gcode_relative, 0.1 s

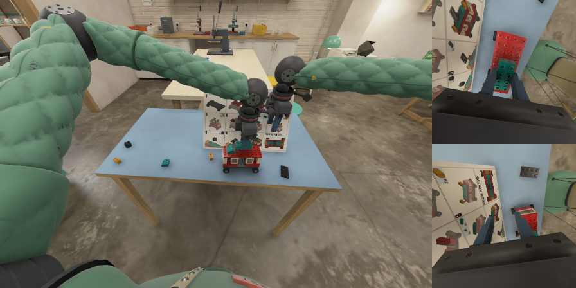R 657 -173 182, 0 0 -100, -99 -13 0, 45. L 577 -60 140, 0 0 -100, -99 -12 0, 30. Base. Head 6 43. Camera 145 6 540, 72 8 -69, 11 -99 0

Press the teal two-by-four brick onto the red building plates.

T1 G91 G1 X0.0 Y0.5 Z0.1
T2 G91 G1 X0.0 Y0.0 Z0.0 A0.0 B0.0 C0.0 S20.1
